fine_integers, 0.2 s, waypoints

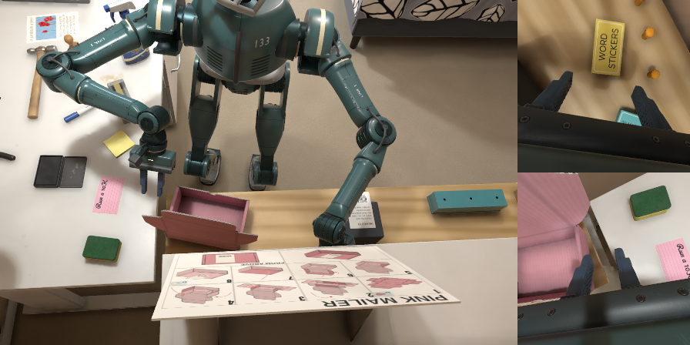R 492 -186 181, 57 -3 -82, -4 -100 0, 32. L 641 358 125, 28 38 -88, 82 -57 1, 85. Base. Camera 909 65 1223, -44 3 -90, -10 99 8
49168,-18561,18077,29832,-644,9356,3214,64078,35786,12469,-25266,-13329,-6388,8548,0,0,0

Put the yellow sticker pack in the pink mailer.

49156,-18585,18066,29837,-643,9349,3214,65552,37705,11215,-24398,-14572,-6118,8548,3,0,0
